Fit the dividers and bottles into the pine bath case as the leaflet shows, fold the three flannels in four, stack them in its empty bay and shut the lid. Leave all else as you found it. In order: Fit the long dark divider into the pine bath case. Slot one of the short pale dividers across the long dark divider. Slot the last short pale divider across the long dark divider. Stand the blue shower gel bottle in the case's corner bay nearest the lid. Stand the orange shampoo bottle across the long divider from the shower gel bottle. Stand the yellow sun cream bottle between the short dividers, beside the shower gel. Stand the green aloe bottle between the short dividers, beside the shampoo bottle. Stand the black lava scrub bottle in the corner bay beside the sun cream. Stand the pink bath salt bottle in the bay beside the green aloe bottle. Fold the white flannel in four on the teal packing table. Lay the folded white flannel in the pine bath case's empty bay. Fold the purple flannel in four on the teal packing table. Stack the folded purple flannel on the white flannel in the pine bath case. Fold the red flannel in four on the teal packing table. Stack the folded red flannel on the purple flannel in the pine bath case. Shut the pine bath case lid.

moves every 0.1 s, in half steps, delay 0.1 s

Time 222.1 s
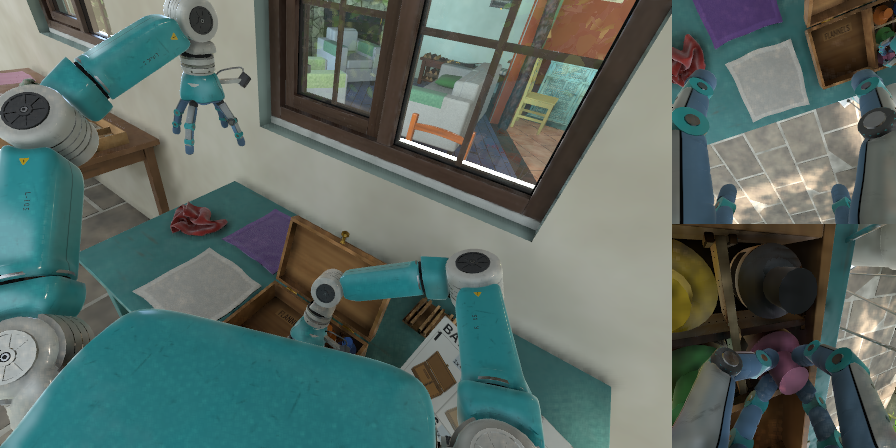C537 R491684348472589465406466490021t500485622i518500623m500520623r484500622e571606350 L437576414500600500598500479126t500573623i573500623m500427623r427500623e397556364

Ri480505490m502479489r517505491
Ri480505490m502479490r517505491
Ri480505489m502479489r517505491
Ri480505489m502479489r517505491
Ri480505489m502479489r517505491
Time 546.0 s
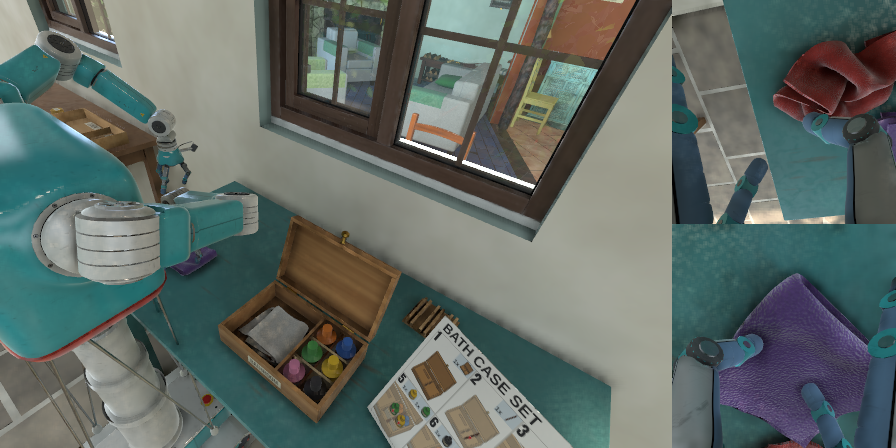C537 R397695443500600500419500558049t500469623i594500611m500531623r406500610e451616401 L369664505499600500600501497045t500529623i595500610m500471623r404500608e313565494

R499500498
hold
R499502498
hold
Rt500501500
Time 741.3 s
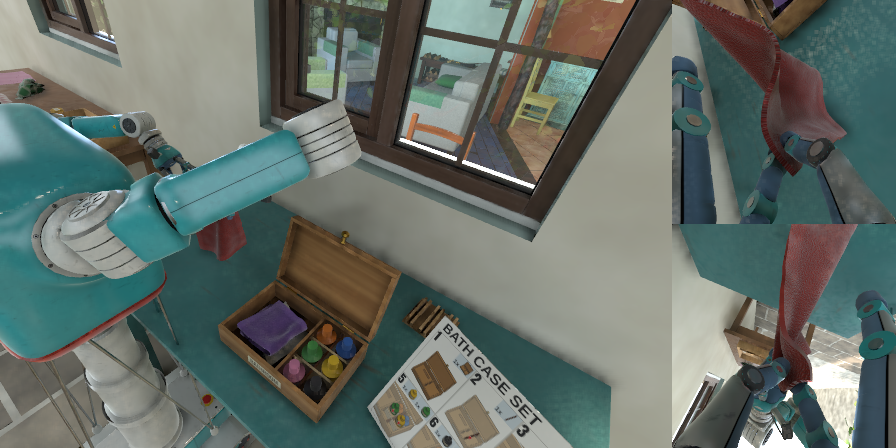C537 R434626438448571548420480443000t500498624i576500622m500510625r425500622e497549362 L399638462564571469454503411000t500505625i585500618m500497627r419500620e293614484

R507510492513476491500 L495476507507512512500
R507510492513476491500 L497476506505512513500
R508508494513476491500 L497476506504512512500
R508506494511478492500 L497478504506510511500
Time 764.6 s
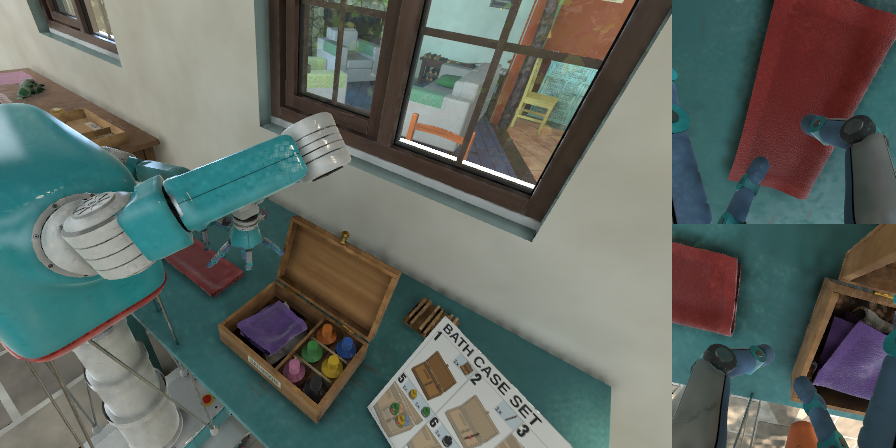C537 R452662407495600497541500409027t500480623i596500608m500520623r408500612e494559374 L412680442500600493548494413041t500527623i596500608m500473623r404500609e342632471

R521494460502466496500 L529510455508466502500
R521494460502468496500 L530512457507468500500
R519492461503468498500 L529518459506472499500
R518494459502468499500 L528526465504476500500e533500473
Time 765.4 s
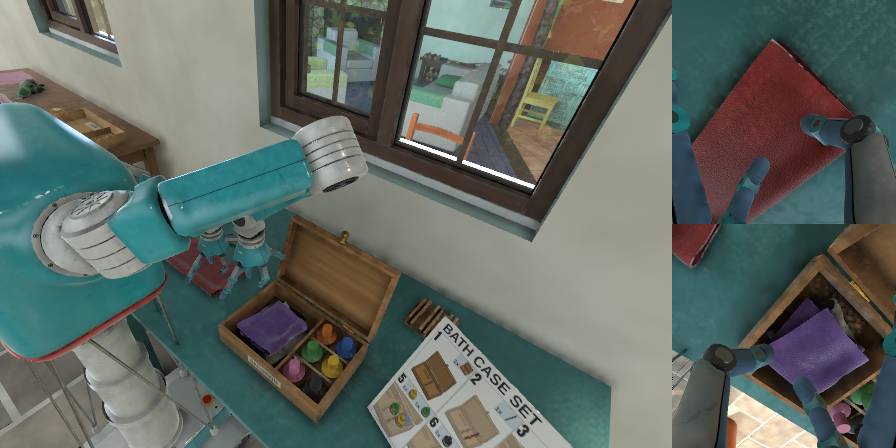C537 R460660391499600500578500437027t500480623i596500608m500520623r408500612e500554359 L424690427500600500578501437041t500527623i596500608m500473623r404500609e357636457

R508496482500490500500e507506477 L511514487
R503496489499492498500e505504488 L505508492499496498500
Re502500496 L501502497499498498500
R501498497 L500498500
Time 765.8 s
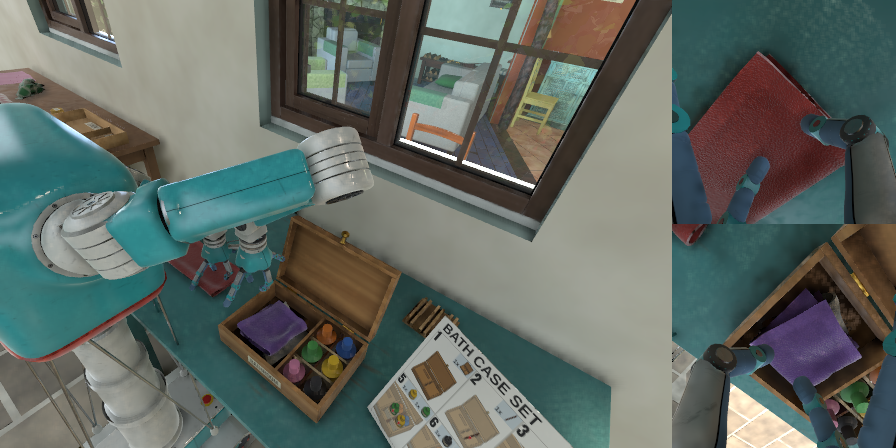C537 R462660388500600500582500443027t500480623i596500608m500520623r408500612e502556354 L426693425500600500581500441041t500527623i596500608m500473623r404500609e359637453

hold
R500498500
hold
L499500498
L499504498
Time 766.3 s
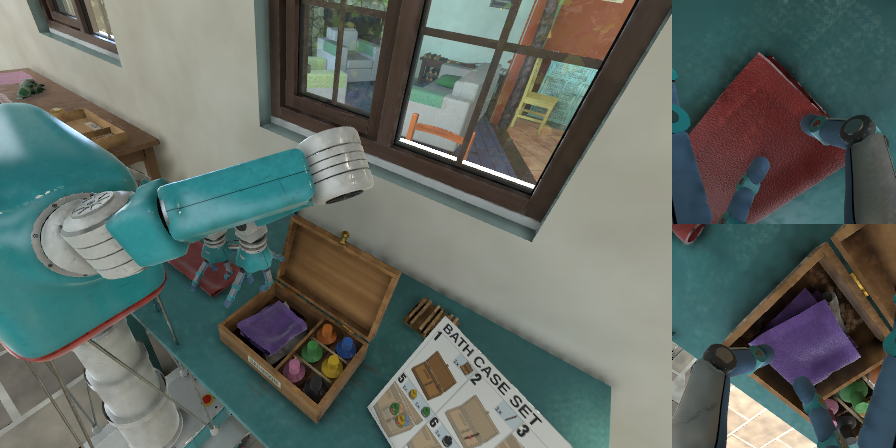C537 R462660388500600500582500443027t500480623i596500608m500520623r408500612e502556354 L426693425500600500580500441041t500527623i596500608m500473623r404500609e359637453

L500512500
L498518501
L498516501
L500508500
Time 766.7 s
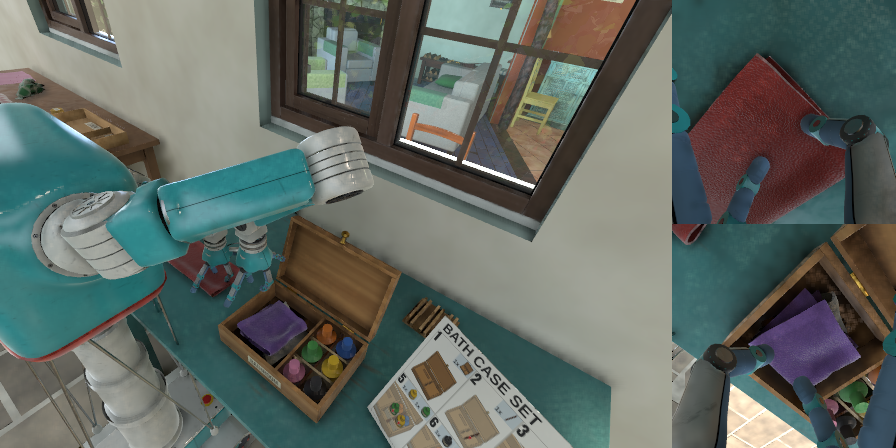C537 R462660388500600500582500443027t500480623i596500608m500520623r408500612e502556354 L426696425500600500581500441041t500527623i596500608m500473623r404500609e359637453

L500502500
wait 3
L499500498
L499502498
hold
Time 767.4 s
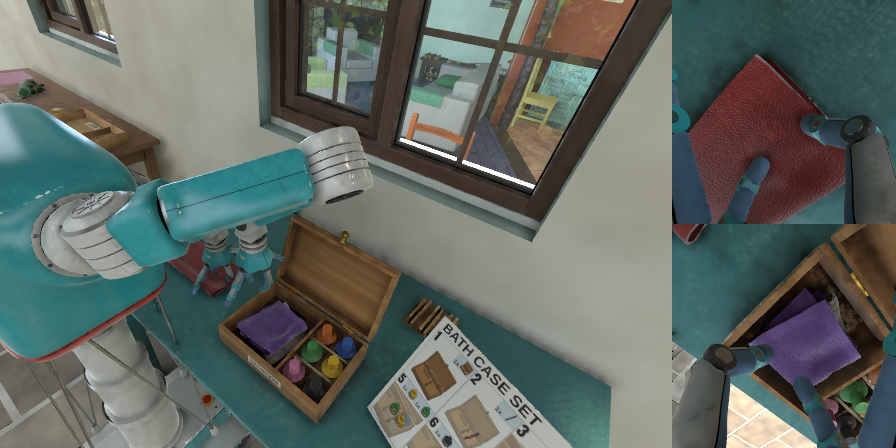C537 R462660388500600500582500443027t500480623i596500608m500520623r408500612e502556354 L426697425500600500581500441041t500527623i596500608m500473623r404500609e359638452

L500502500
hold
hold
Lt500501501
L497502499
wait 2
Lt500496500m500504500
Lt500495500
Lt500495500m500505500
L498504501t500495500m500505500
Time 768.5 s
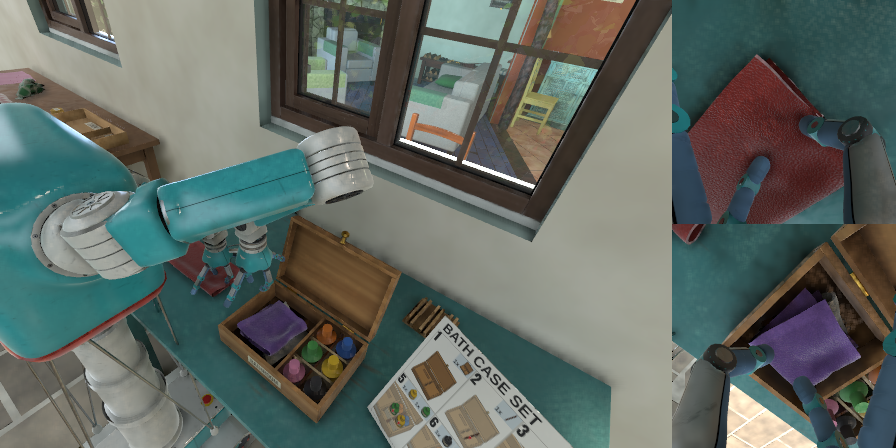C537 R462660388500600500582500443027t500480623i596500608m500520623r408500612e502556354 L426697425500600500580500441037t500525623i596500608m500474623r404500609e359638452

Lt500495500m500505500
Lt500495500m500505500
L497502499501500502500t500495500m500505500
Lt500495500m500505500
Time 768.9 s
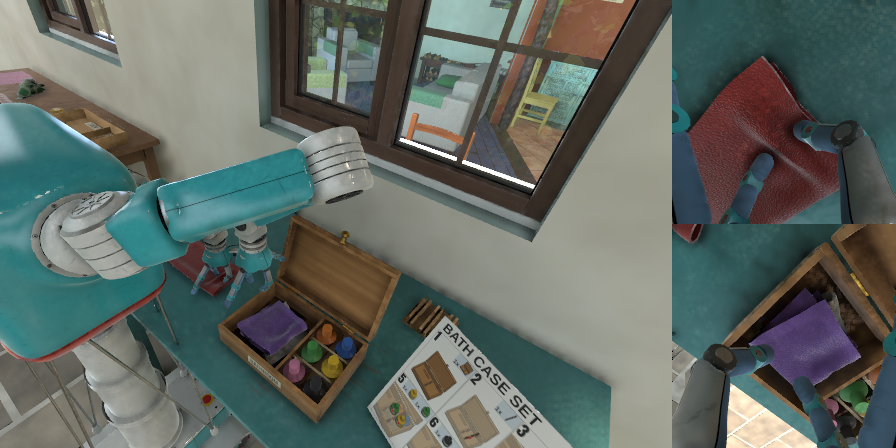C537 R462660388500600500582500443027t500480623i596500608m500520623r408500612e502556354 L426697425500600500580499441027t500519623i596500608m500479623r404500609e359638452

Lt500495500m500505500
Lt500495500m500505500
Lt500495500m500505500
L498504501t500495500m500505500
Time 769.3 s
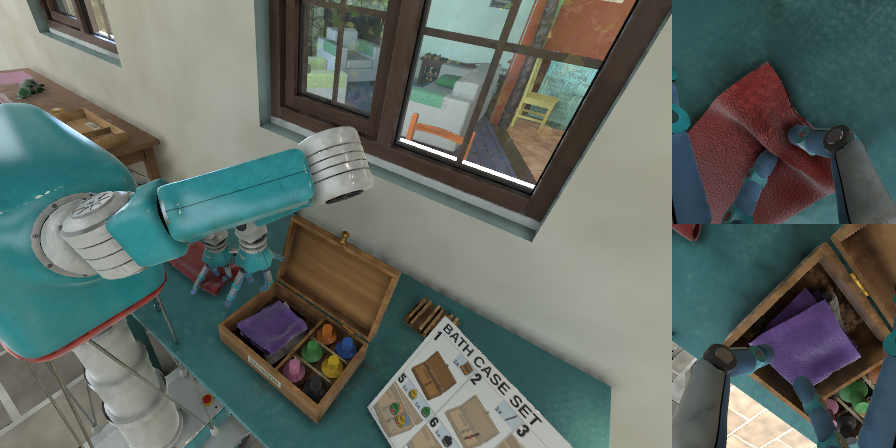C537 R462660388500600500582500443027t500480623i596500608m500520623r408500612e502556354 L426697425500600500580500441017t500513623i596500608m500483623r404500609e359638452

Lt500495500m500506500
L498502501t500495500m500506500
Lt500495497m500508496
Lt500486492i496500503m500522488r504500503
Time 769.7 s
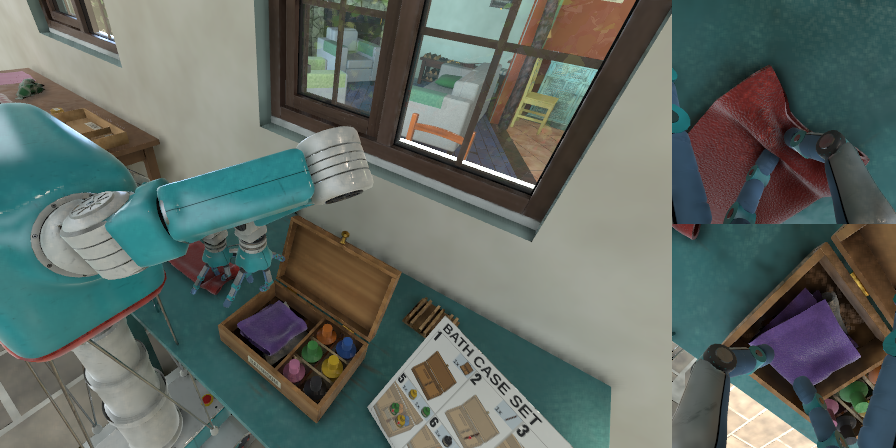C537 R462660387500600500582500443027t500480623i596500608m500520623r408500612e502556354 L426697425500600500580500441011t500509624i596500608m500485625r404500609e359637452

Lt500478485i495500504m500532477r505500504
Lt500477484i495500504m500533476r505500504
Li495500504r505500504
L497502499i495500504m500531477r505500504
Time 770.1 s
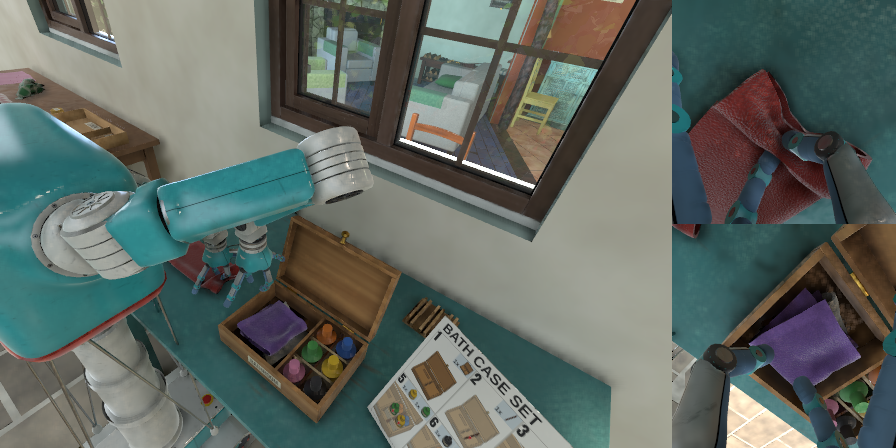C537 R462660388500600500582500443027t500480623i596500608m500520623r408500612e502556354 L426697425500600500580500441006t500507623i592500612m500488623r408500612e359638452

Li495500504r506500504
Li494500504r506500504
L496502500i494500504r506500504
Li494500504r506500503
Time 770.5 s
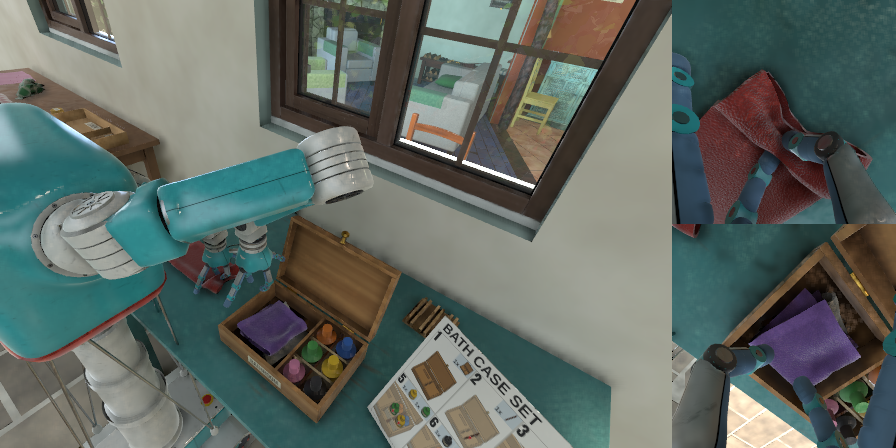C537 R462660388500600500582500443027t500480623i596500608m500520623r408500612e502556354 L426697425500600500580500441005t500507623i587500616m500488623r414500616e359638452

L496504500i494500503r506500503
L496504500i496500502r506500503
L494502501r505500503
Li497500501
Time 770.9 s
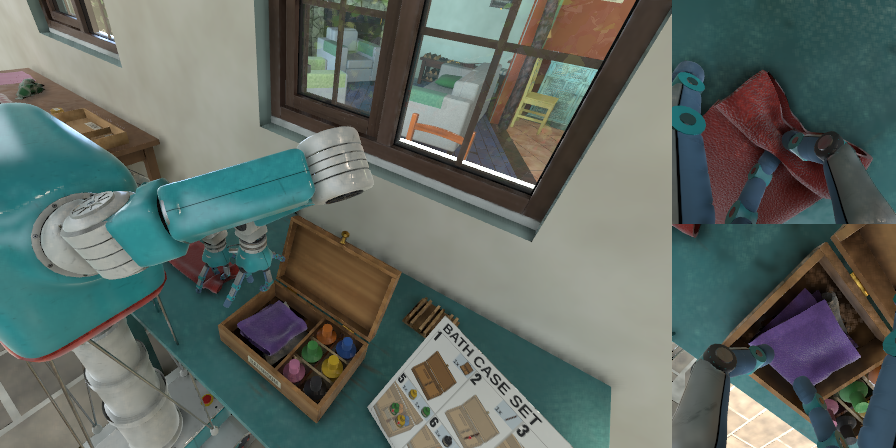C537 R462660388500600500582500443027t500480623i596500608m500520623r408500612e502556354 L426697426500600500580500440005t500507623i580500620m500488623r421500620e358638453

L494504501
Li497500501
Li498500501
L494504501
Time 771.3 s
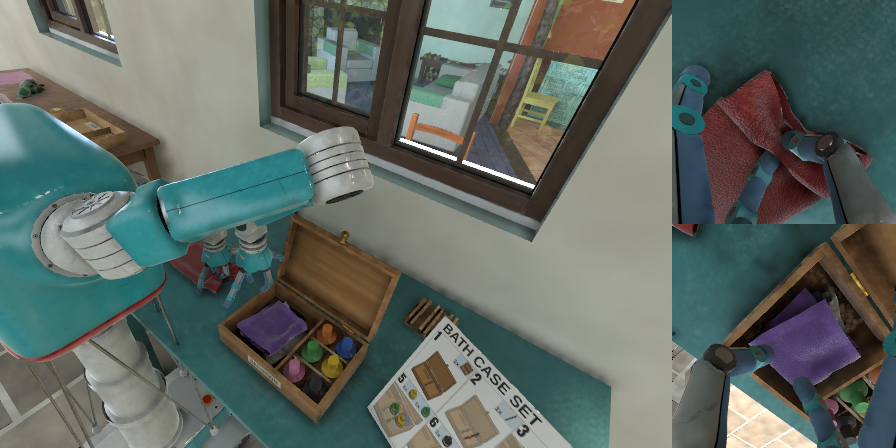C537 R462660388500600500582500443027t500480623i596500608m500520623r408500612e502556354 L425697426500600500580500440005t500507623i576500621m500489623r424500622e358638453

hold
L494504501
hold
L494502501
L494504501
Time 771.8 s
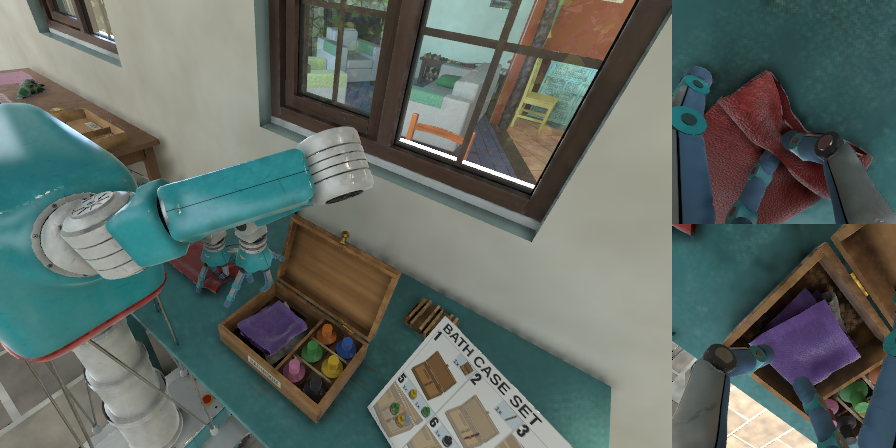C537 R462660388500600500582500443027t500480623i596500608m500520623r408500612e502556354 L425697426500600500580500440005t500507623i576500622m500489623r424500622e358638453

hold
hold
hold
L497502502
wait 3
L497498499499500498500
L496496500498500497500
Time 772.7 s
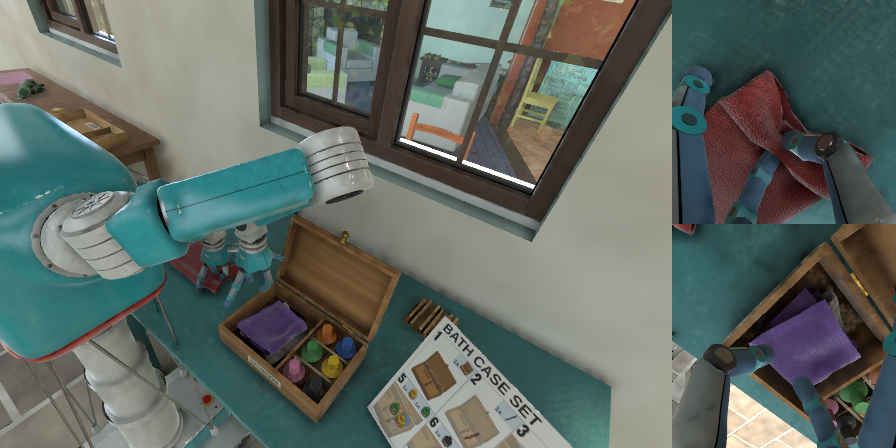C537 R462660388500600500582500443027t500480623i596500608m500520623r408500612e502556354 L425697426500600500580500440005t500507623i576500622m500489623r424500622e357638454

L497492502496500493500
L497484502492500491500
L494474501489500486500
L492468502487500482500
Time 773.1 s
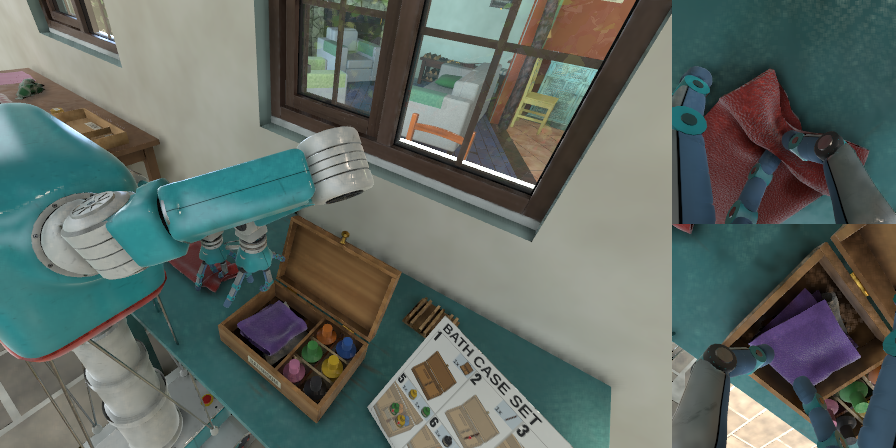C537 R462660388500600500582500443027t500480623i596500608m500520623r408500612e502556354 L424696426504600497580494440005t500507623i576500622m500489623r424500622e354639456

L491466505485500479500
L490466506482500478500
L486466508482500478500
L485468509484500477500
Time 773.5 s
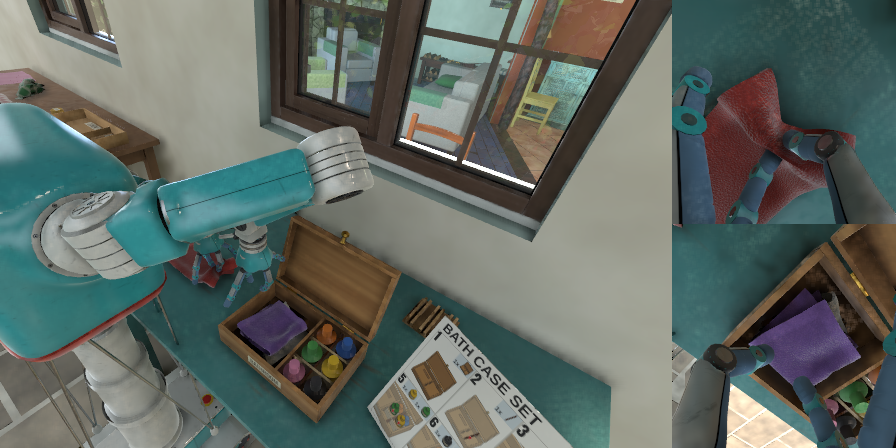C537 R462660388500600500582500443027t500480623i596500608m500520623r408500612e502556354 L423689427519597486578476442005t500508623i576500622m500490622r424500622e345640461

L481470511483500475500m500529478
L480472514481500476500
L479476515482500478500
L476480514484500477500e432512503
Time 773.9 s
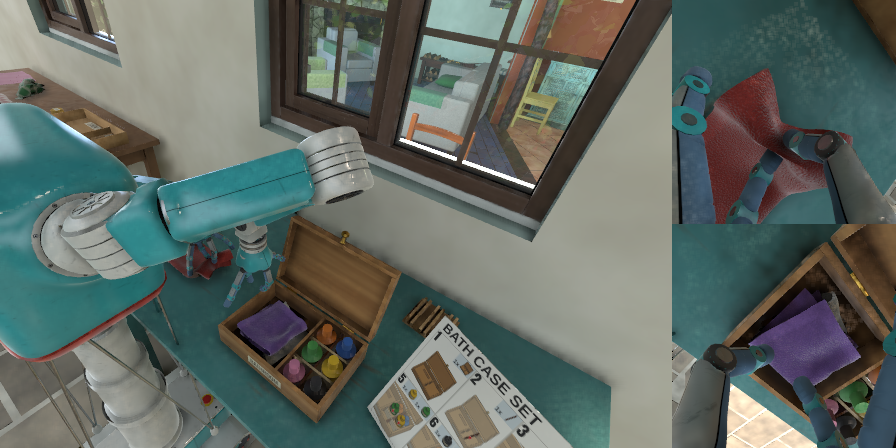C537 R462660388500600500582500443027t500480623i596500608m500520623r408500612e502556354 L419683430535590474572456446005t500508624i576500622m500490622r424500622e331642465

R499498498 L472482516484500477500m500528479e430510500
L470484520485500479500e432504499
L471488522486500480500
L470494520484500481500
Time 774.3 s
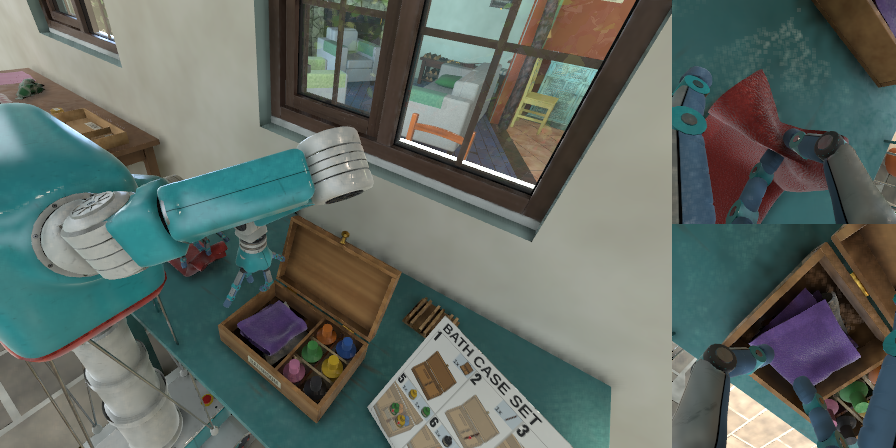C537 R462660388500600500582500443027t500480623i596500608m500520623r408500612e502556354 L414679434549579464563439453004t500509624i576500622m500491621r424500622e317643466

L470498520485500483500
L470500520487500482500
L470506520488500484500
L470510520489500486500
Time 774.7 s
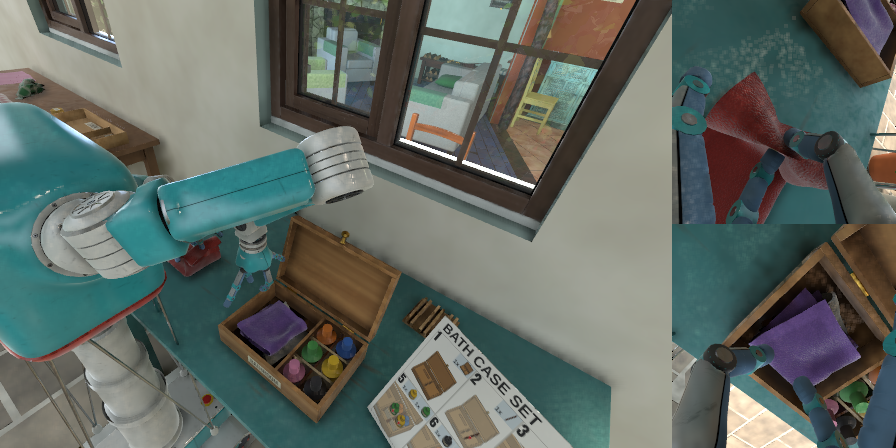C537 R462660388500600500582500443027t500480623i596500608m500520623r408500612e502556354 L408678438559568456554426460004t500509624i576500622m500492621r424500622e304643465

L472512519490500487500
L473510518490500487500
L477508516491500489500
L483506510495500491500
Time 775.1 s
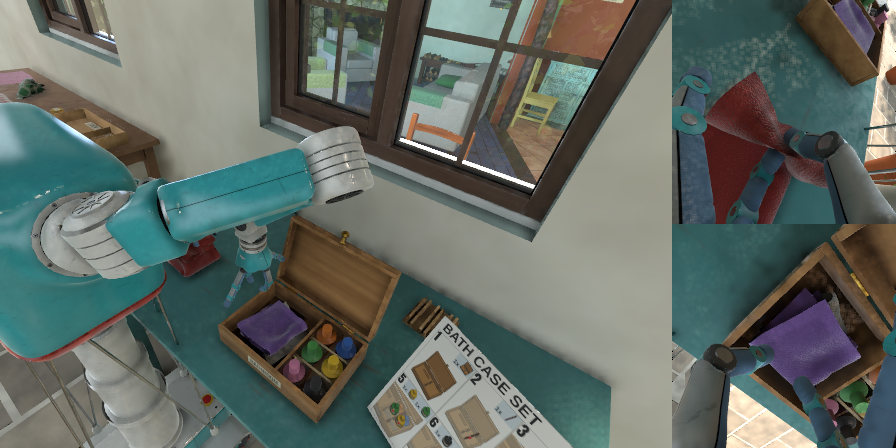C537 R462660388500600500582500443027t500480623i596500608m500520623r408500612e502556354 L403681442566558452547418466004t500509624i576500622m500492621r424500622e295642463

L490504506497500495500
L492502502m500526481
L497500502499500498500
hold
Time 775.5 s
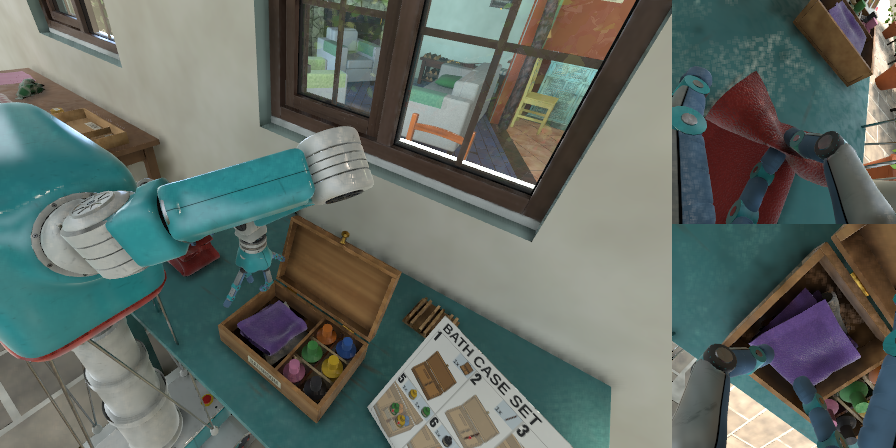C537 R462660388500600500582500443027t500480623i596500608m500520623r408500612e502556354 L400682444568553450543415468004t500509624i576500622m500492621r424500622e292642462

hold
hold
L497500499
L494504501499500498500
L490510503497500495500
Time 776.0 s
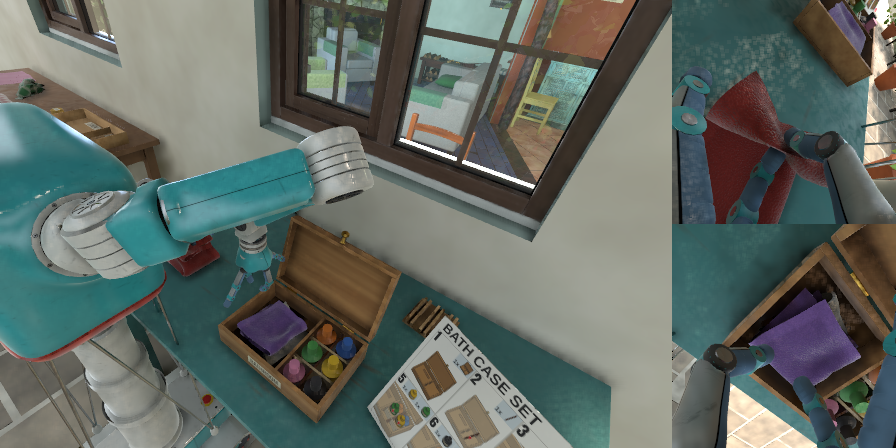C537 R462660388500600500582500443027t500480623i596500608m500520623r408500612e502556354 L400682444568553450543415468004t500509624i576500622m500492621r424500622e292643461

L488514507496500493500
L483520510493500492500
L481526511492502491500
L482524508492500491500
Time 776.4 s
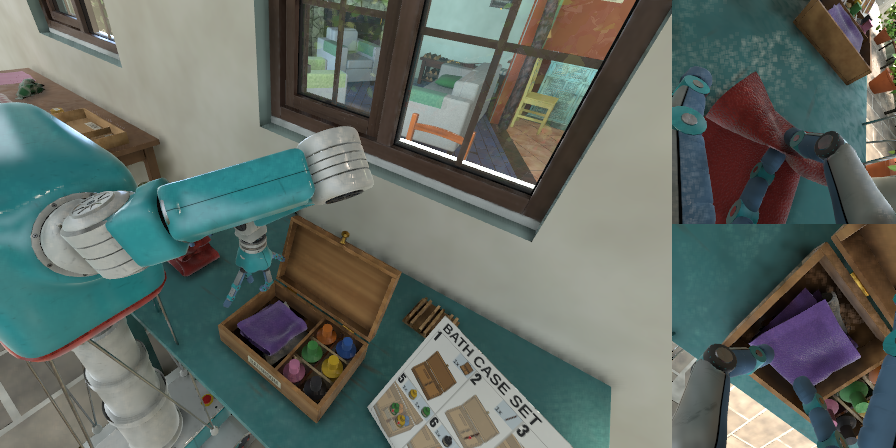C537 R462660388500600500582500443027t500480623i596500608m500520623r408500612e502556354 L397685446571548448539412471004t500510624i576500622m500492620r424500622e290644459

L485518506495500491500
L489512504496500493500
L495506503
hold
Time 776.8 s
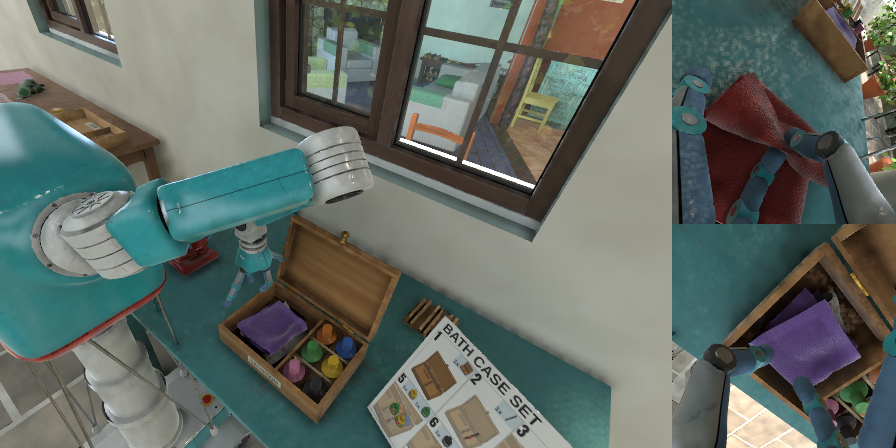C537 R462660387500600500582500443027t500480623i596500608m500520623r408500612e502556354 L394690448573541446533409475004t500510624i576500622m500493620r424500622e289646455

L498498501
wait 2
L499498498t500476483
Lt500485489i505500497m500515489r495500497
Lt500504496i512500494m500495499r488500494
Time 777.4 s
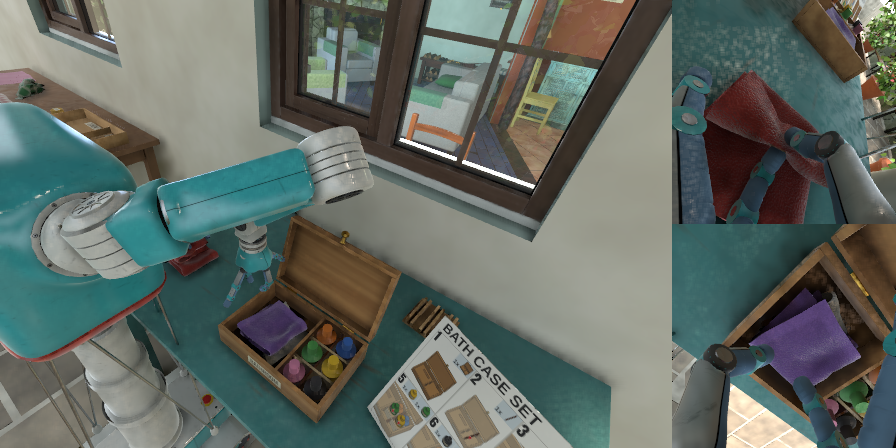C537 R462660388500600500582500443027t500480623i596500608m500520623r408500612e502556354 L394690448573541446533409475004t500510624i576500622m500493620r424500622e289646454

Lt500515499i516500491m500480503r483500489
Lt500519499i514500491m500476504r486500490
Lt500518500m500477503r489500491
Lt500508500m500489501
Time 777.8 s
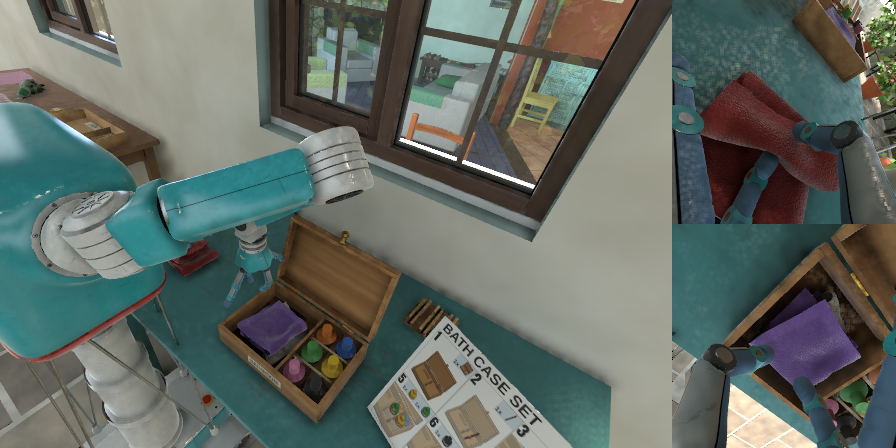C537 R462660388500600500582500443027t500480623i596500608m500520623r408500612e502556354 L394690448573541446533409475029t500522623i590500614m500480622r410500614e289646454

Lt500501500i503500497m500493501r496500497
Li503500497m500493501
Li503500497
Lm500493501
hold
Lm500493501
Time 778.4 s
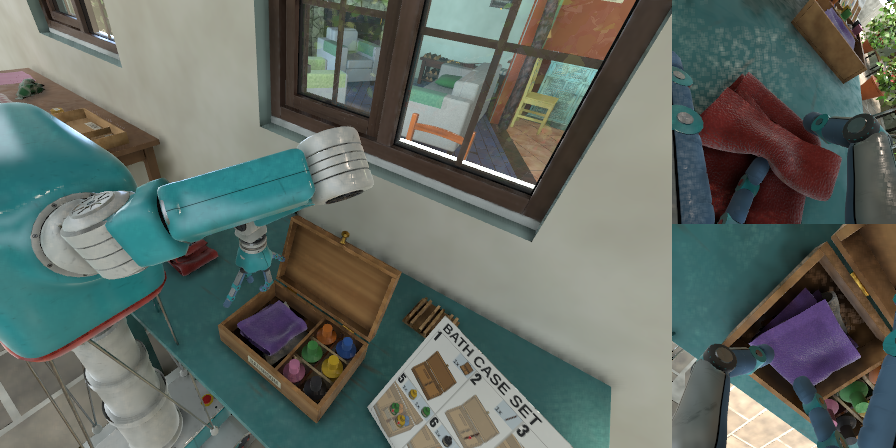C537 R462660387500600500582500443027t500480623i596500608m500520623r408500612e502556354 L394690448573541446533409475044t500529623i592500612m500472623r404500608e289646454

Lm500492502
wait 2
L495500503
L491500505501500502500m500493501
L486498511502500503500m500493501
L479496515503500505500
L473490521506500510500
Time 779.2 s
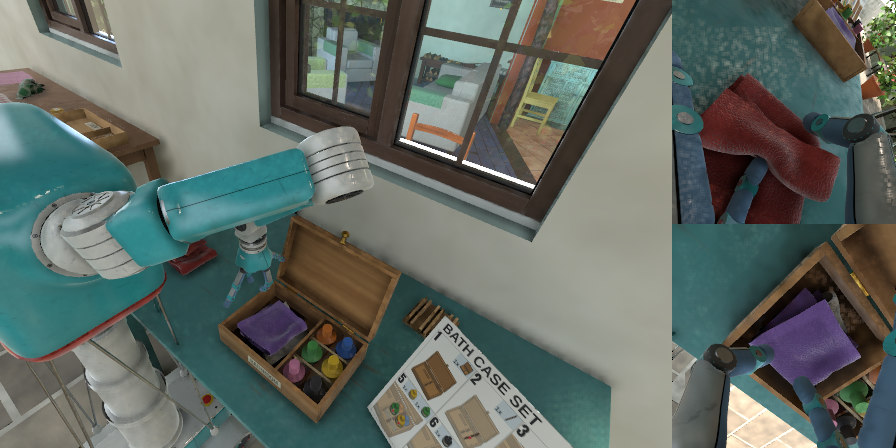C537 R462660387500600500582500443027t500480623i596500608m500520623r408500612e502556354 L393690449573542446534409475046t500529623i592500612m500470624r404500608e288646455

L471484522510500513500
L474476520514500520500m500497500
L477468516517500525500m500502499
L482464513520502526500m500505499
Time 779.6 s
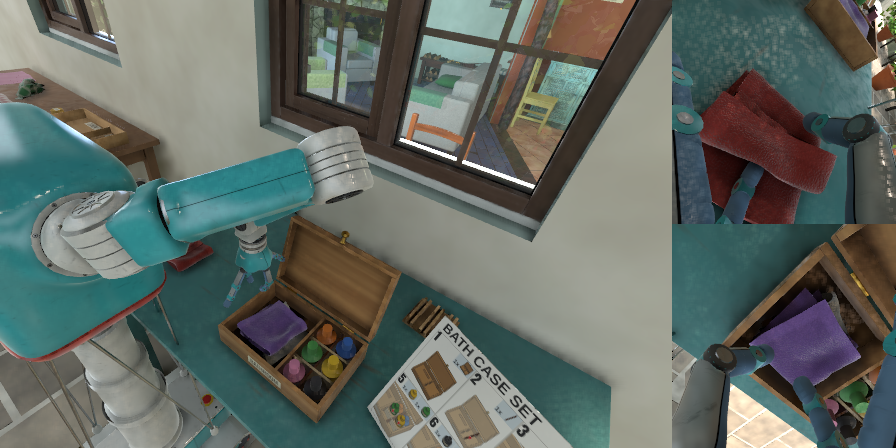C537 R462660388500600500582500443027t500480623i596500608m500520623r408500612e502556354 L387687453568553449543415469051t500529623i592500612m500465624r404500608e284639460

L486466511520500526500m500505499
L487470510518500522500
L491476508513500518500
L493484504508500514500
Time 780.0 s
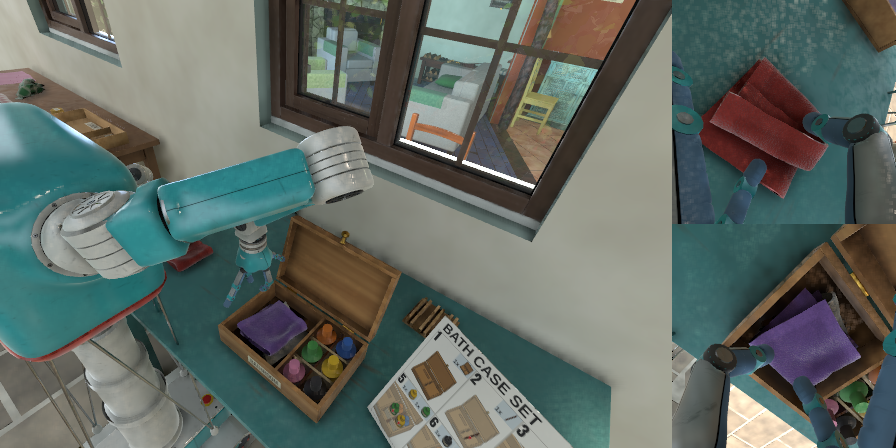C537 R462660388500600500582500443027t500480623i596500608m500520623r408500612e502556354 L384681456557571458557429458046t500529623i592500612m500470623r404500608e283630469

L496488500505500509500m500501500
hold
hold
hold
